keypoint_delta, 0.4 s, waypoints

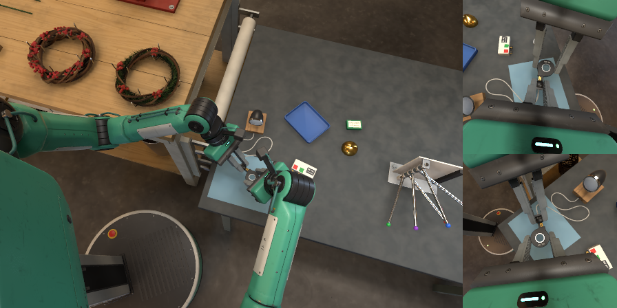R 66 850 227, -37 86 35, 70 1 71, 38. L 32 850 265, 51 76 -39, -62 1 -79, 14. Camera 1850, 0 94 33, 100 0 0

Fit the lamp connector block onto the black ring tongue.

R500500500507500507493500493 L507500495504501505496501494
